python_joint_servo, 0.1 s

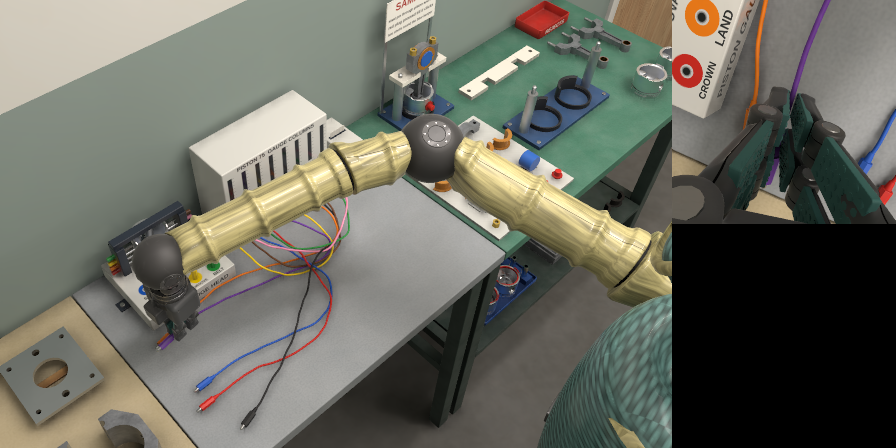R joints 105 -4 76 67 -79 -85 -20, 809 258 65, 12 -10 -99, -99 2 -13, 6. Torso joints 471. Camera 131 654 1174, 41 -52 -75, -78 -63 0
arm.servo_j([1.835, -0.072, 1.325, 1.175, -1.376, -1.486, -0.341])
arm.gripper.move(0.006)
torso.move(0.471)

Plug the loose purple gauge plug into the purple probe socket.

arm.servo_j([1.954, -0.141, 1.217, 1.217, -1.541, -1.532, -0.500])
arm.gripper.move(0.000)
torso.move(0.472)
